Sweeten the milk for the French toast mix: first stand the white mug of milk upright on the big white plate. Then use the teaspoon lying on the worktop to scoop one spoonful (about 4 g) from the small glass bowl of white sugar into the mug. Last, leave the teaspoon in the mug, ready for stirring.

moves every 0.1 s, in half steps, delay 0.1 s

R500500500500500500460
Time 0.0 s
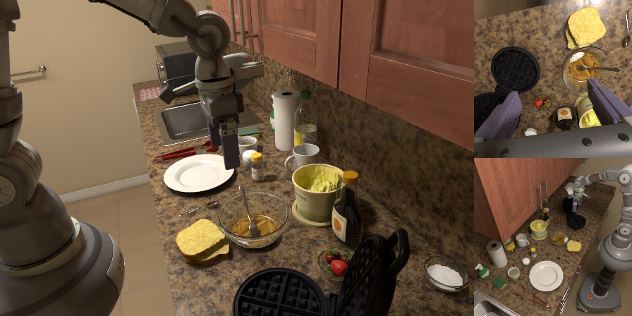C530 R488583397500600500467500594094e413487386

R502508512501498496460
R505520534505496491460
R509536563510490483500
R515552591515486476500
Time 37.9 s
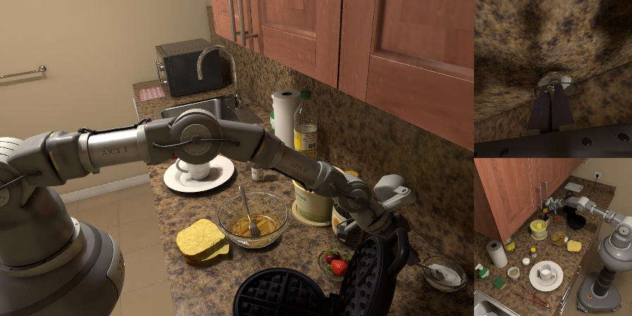C530 R588655385564576488519500598007e476570393

R508504499496500482500
R506500499496500482500
R504496499498500482500
R504490499498500484500
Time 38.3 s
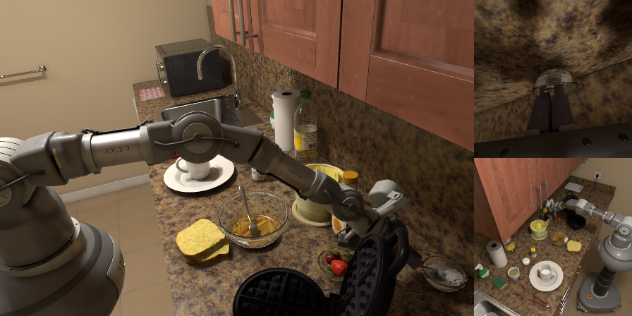C530 R590656385571569486519500598007e476572398

R502486500498500484500
R502484500496500484500
R498480500496500484500
R496474499496502482500
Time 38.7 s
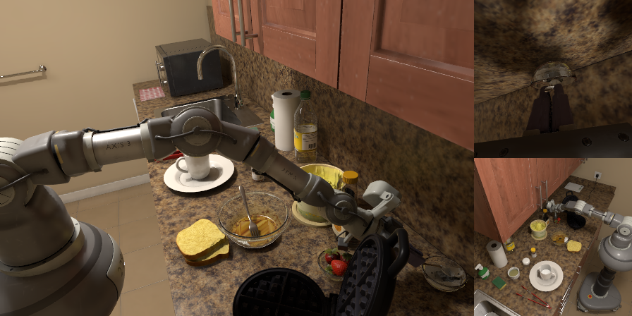C530 R591654385579560485518500598007e474572403

R490464501495502477500
R486456502494502469500
R482452502493500467500
R484452502494500469500
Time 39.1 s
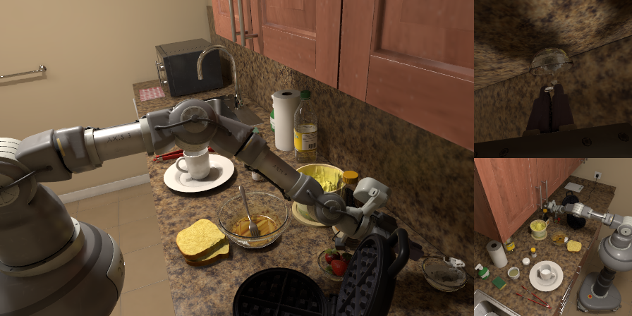C530 R589648385587547483519500598007e471572412

R490466499
R494484501497502490500
hold
hold
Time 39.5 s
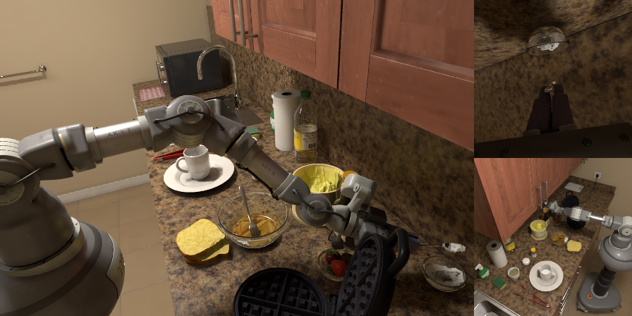C530 R587641385592534482519500598007e468573420

R500498500
hold
hold
hold
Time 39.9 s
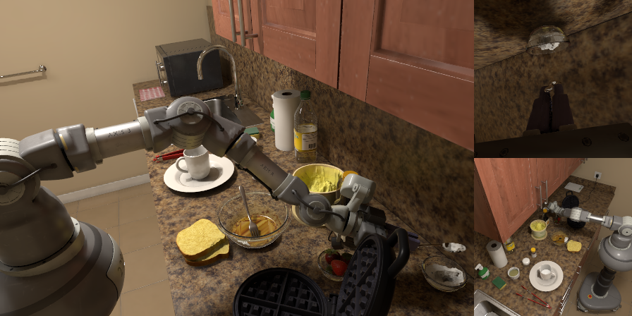C530 R587642386592534482519501598007e467574421

R494492501
R486484504e494484513
R473468510500498500500e487462522
R461452513e482444529
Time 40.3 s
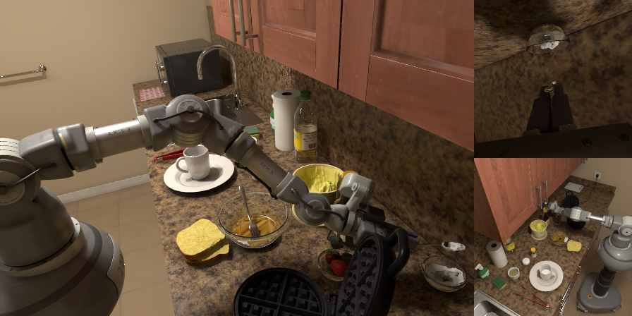C530 R586640386592534482519501598007e467573422

R448434519500498500500e467416537
R437418523500498500500e461404538
R429412528e451396537
R427410528500498500500e444396534
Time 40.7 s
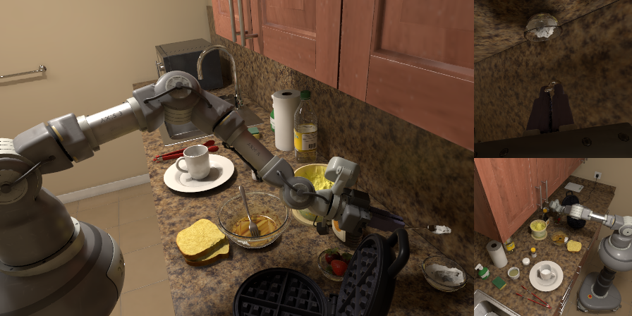C530 R577629389593533484517501599007e462559428

R427410530500496500500e439400529
R427414530500496500500e437406523
R426426536500494500500e434414519
R425440543500490500500e436424517
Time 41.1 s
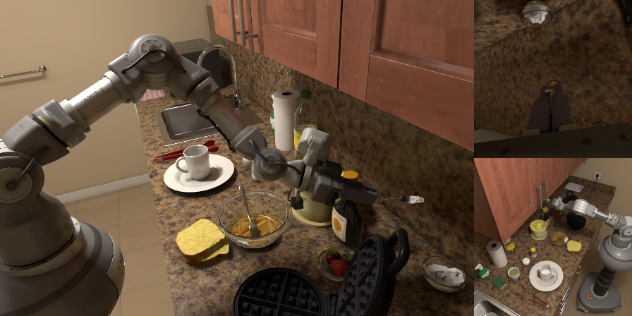C530 R563613395593533486515501599007e451540434

R426458551500486500500e438438517
R425474559500482500500e443450514
R425492569500478500500e448464515
R424506577500476500500e454474517
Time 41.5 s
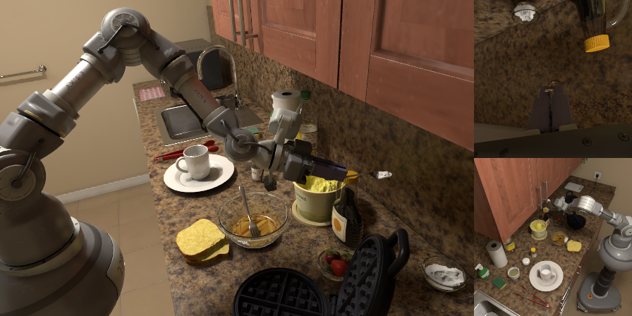C530 R549604404594533494506501600007e439527437

R425522583500472500500e463488521
R425534587500470500500e469500524
R424542589500468500500e473510526
R422542592500466500500e474514528
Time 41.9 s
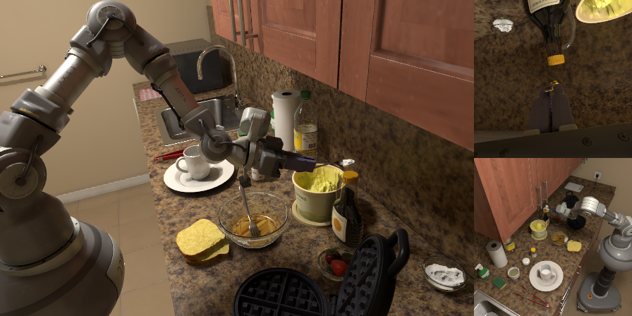C530 R535607420594533510489501599007e431524441

R418540592502464500500e474514528
R416538590502464500500e475516526
R413536587500462500500e477516523
R413534585500462500500e477518523
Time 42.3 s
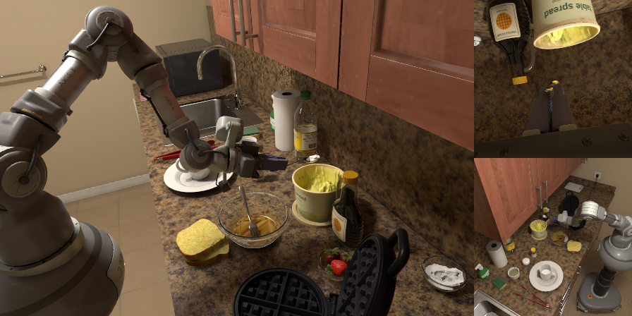C530 R520615437590533530468500595007e426527446

R411530583500460500500e477518523
R409528583502458500500e477520523
R404526580500456500500e477520523
R402526578500456500500e479522521
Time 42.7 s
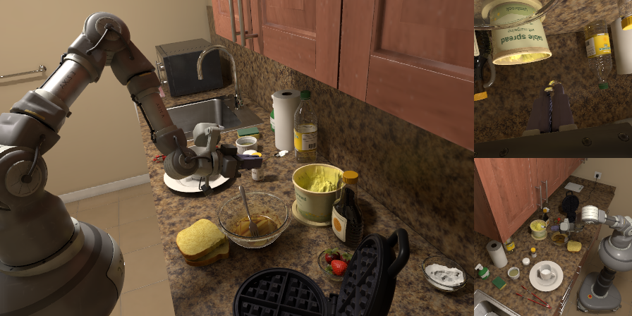C530 R504620453579533551445500584007e421530451

R400524577502456500500e479522521
R400524577502454500500e475524524
R400524577502454500500e473526524
R400524577500454500500e471524522
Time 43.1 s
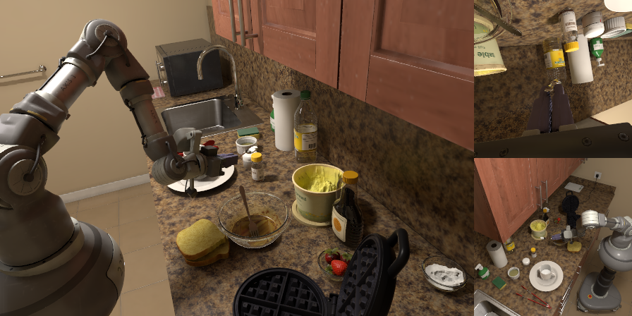C530 R485625467562532572424500565007e417534455

R399524575500456500500e469524521
R399522573500456500500e467524521
R399522571502456500500e467524521
R402522568502456502500e468524519
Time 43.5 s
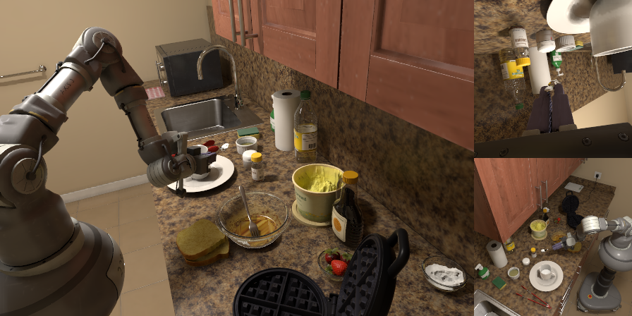C530 R467629482540532586409501542007e410538459

R415520558500462500500e472520514
R432516548500470500500e475516512
R450510533500478500500e481512509
R469506523500486500500
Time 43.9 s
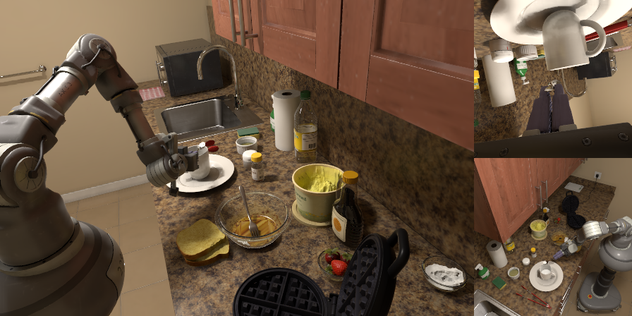C530 R451633493518532593402500519007e405542462

R485502510500492500500
hold
R498500500
hold
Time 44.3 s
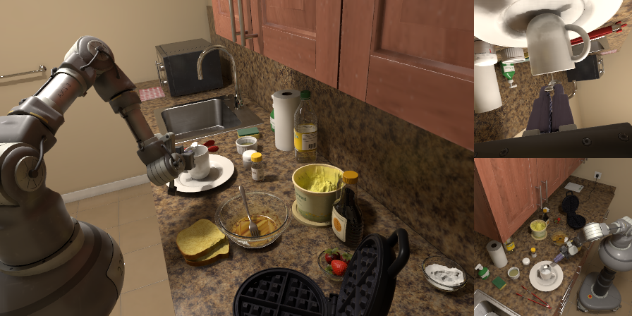C530 R447634496511532594401500512007e403543463

hold
hold
hold
R502496502494498499500
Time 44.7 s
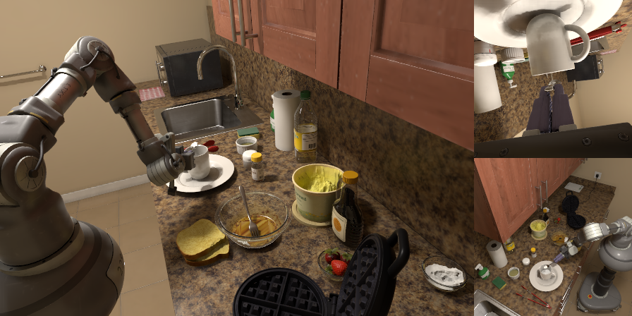C530 R446634496511532594401500512007e403543463

R503494504486496498500
R503490508473492498500
R505488509465488497500
R508484511461488495500
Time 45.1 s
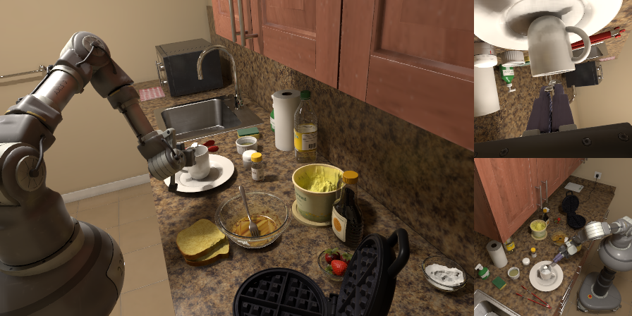C530 R447634497510537592401502510007e401538462

R507484509459488496500e462444475
R507484507459488496500e462452477
R507484507459486496500e469458478
R507484509459486496500
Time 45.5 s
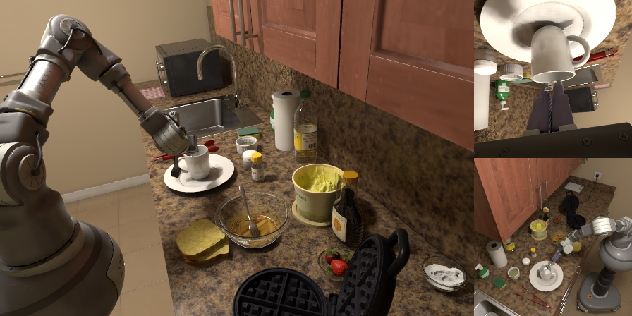C530 R448631499503562578400505500007e394528458

R508486513459488494500
R506490517461488493500
R503496520461488495500e478502503
R503500522461488495500e478518513
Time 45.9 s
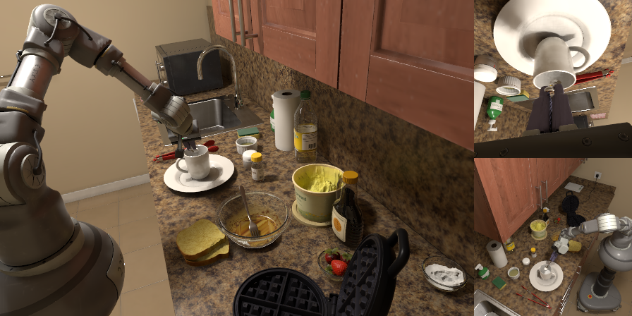C530 R449629501499581559401506489007e390523454

R501502524459486494500e476532519
R504504526459486494500e479542525
R502504526461488495500e482552529
R502514526463488497500
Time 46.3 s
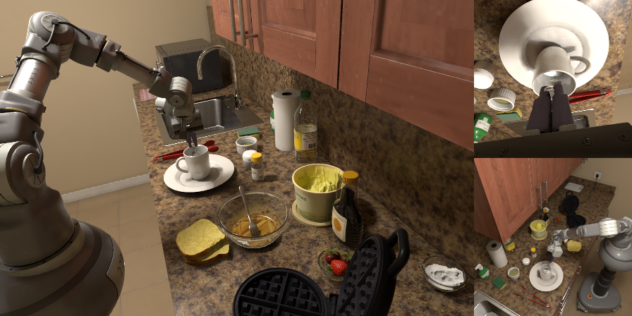C530 R450629506497593536402505479007e386528458

R500526526467490496500
R497542525471490496500
R497552523477492497500
R496552517486494498500
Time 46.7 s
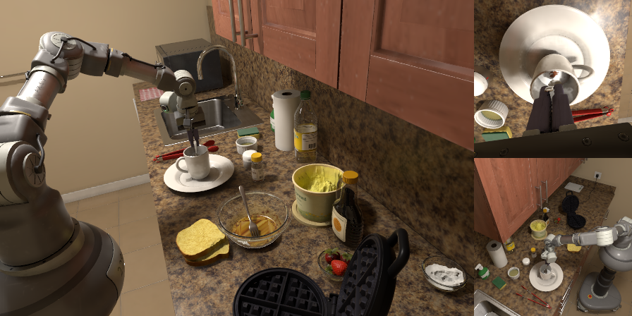C530 R450633511498599513404501472007e386540464

R498544512494498499500
R497530506498498498500
R498518502
R500508500500500500500
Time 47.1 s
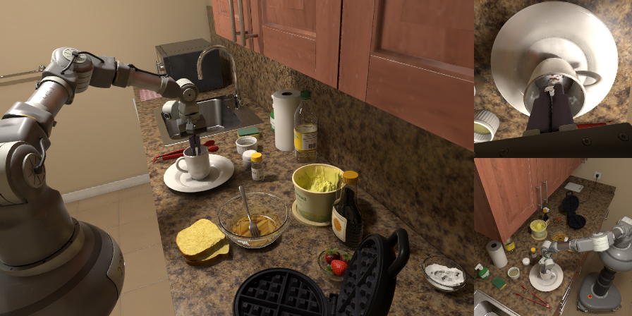C530 R450642513498600506405500469007e387549467

R500502500
hold
hold
R500500500500500500513
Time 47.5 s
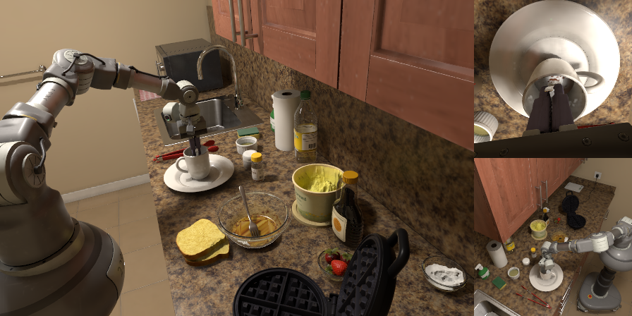C530 R450643514498600506405500469007e387549467

hold
hold
hold
hold
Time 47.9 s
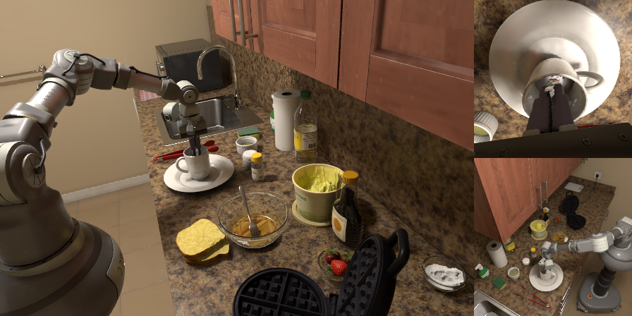C530 R450643514498600506405500469008e387550467

hold
R500498498
R500488498
R500474500502500498500
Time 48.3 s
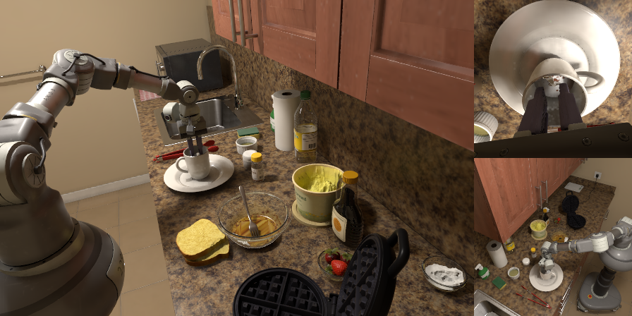C530 R450643514498600506405500469020e387550467

R500454500506500497500
R500436500509500495540
R497428494513500494540
R494432487517500492540
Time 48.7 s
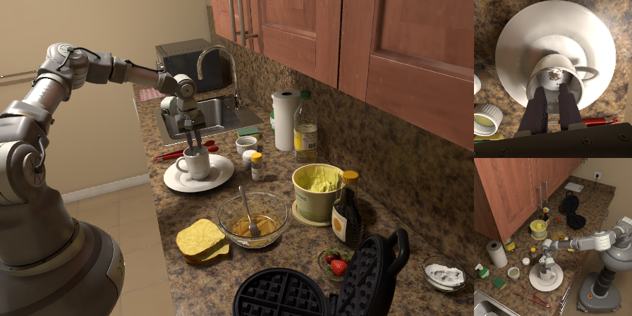C530 R450636514500600509405503469020e385544465

R488444475525502488540
R483456464530502486540
R480462454534502483537
R479464450536502483500
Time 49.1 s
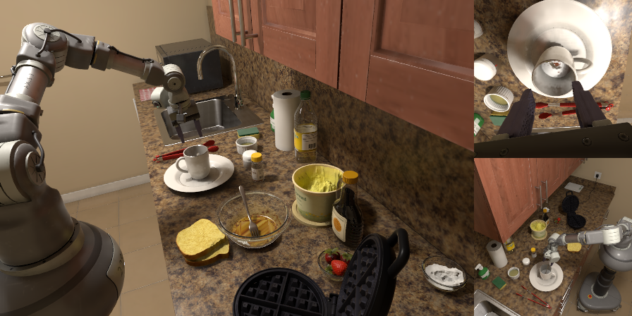C530 R448625510507597524405514471060e378530459

R481464450536502483500e477418437
R479466450534502483500e478432441
R479468450532502481500e469452452
R480470454532502483500e459474465
